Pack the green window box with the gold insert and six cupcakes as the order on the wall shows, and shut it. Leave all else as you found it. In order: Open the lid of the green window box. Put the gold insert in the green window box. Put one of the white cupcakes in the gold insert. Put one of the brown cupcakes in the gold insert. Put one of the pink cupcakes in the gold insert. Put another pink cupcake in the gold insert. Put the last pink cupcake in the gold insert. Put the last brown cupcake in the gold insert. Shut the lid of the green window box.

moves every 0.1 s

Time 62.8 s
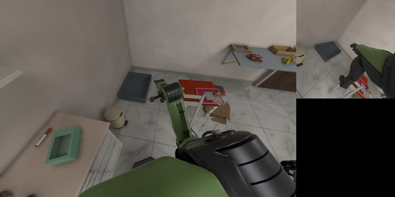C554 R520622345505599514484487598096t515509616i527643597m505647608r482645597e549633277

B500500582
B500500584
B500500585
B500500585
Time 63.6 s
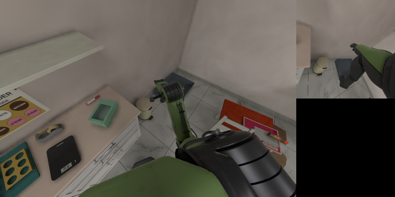C554 R520622345505599514484487598096t515509616i527643597m505647608r482645597e549633277

B500500580
B500500577
B500500573
B500500569
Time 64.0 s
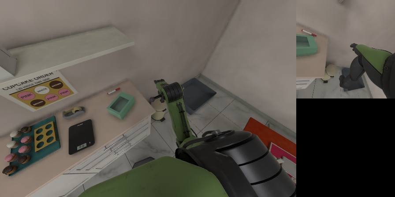C554 R520622345505599514484487598096t515509616i527643597m505647608r482645597e550633277

B500500564
B500500560
B500500555
B500500550
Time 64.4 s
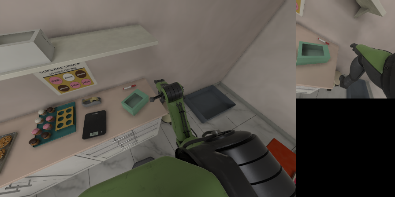C554 R520622345505599514484487598096t515509616i527643597m505647608r482645597e550633277

B500500543
R501500500 B500500537
B500500530
B500500524
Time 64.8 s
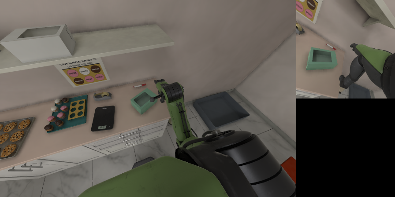C554 R520622345505599514484487598096t515509616i527643597m505647608r482645597e549633277

B500500517
R501500499500500500500 B500500511
hold
R500499500
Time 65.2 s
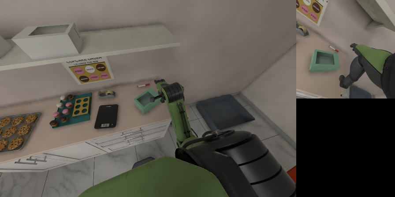C554 R520622345505599514484487598096t515509616i527643597m505647608r482645597e550633277

hold
hold
hold
R500502500
R500507500e500507500
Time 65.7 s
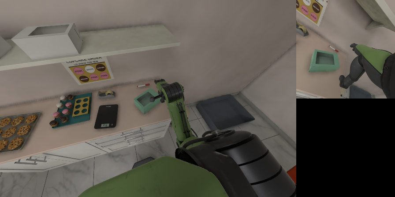C554 R520622345505599514484487598096t515509616i527643597m505647608r482645597e550633277

R500514500e500515501
R500521500e500521500
R500525500e501522496
R500525500e502522496
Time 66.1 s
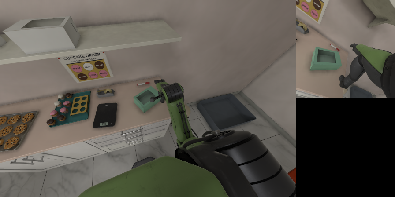C554 R520622345505599514484487598096t515509616i527643597m505647608r482645597e550634276

R500522500e501521499
R500520500e500521501
R499521500e499521500
R499520500e499521500
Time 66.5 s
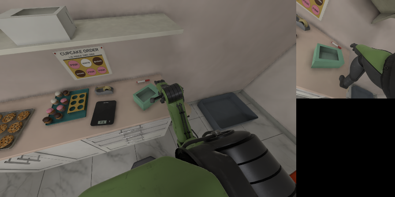C554 R520623345505599514484487598096t515509616i527643597m505647608r482645597e551633275

R499521500e500521500
R500520500e500521501
R500520500e500521501
R500519500e499520501
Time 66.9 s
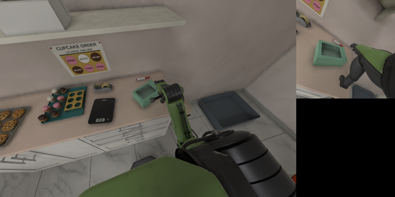C554 R520623345505599514484487598096t515509616i527643597m505647608r482645597e550633276

R500517500e499520503
R500511499e498516505
hold
hold
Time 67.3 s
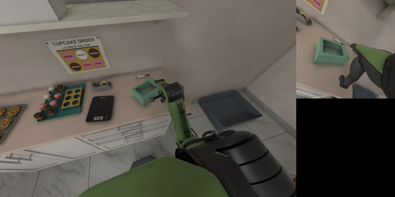C554 R520621345505599514484487598096t515509616i527643597m505647608r482645597e550633277

hold
R500501500
hold
R499500502
